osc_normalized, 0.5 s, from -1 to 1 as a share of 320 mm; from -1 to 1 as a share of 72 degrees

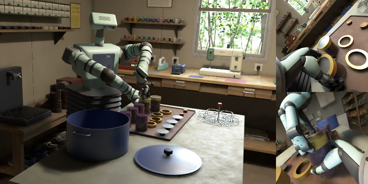R 503 61 44, 91 22 -34, 24 -97 0, 58, tips 13 2 105, 20 71 105, 5 73 105. L 495 61 108, -1 0 -100, 55 -83 0, 67, tips 12 0 105, 20 -80 107, 4 -78 105. Base. Camera 1833 -1163 571, -74 64 -23, 65 76 5

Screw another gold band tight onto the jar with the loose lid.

[-0.001, -0.001, 0.000, 0.000, 0.000, 0.000, -0.05, 0.000, 0.000, 0.000, 0.000, 0.000, 0.000, 0.000, 0.000, 0.000, 0.001, -0.003, -0.003, 0.005, -0.003, -0.827, -0.29, 0.000, 0.000, 0.000, 0.000, 0.000, 0.000, 0.000, 0.000, 0.000, 0.000, 0.000, 0.000]
